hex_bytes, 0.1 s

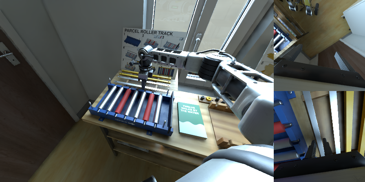R 44 416 487, 0 100 0, 29 0 96, 24. L -428 108 84, 0 100 0, -92 0 -39, 110. Base. Head -23 44. Camera 448, 0 69 72, 100 0 0

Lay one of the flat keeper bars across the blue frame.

802805812800800800C93800800800800800800000800800800800800
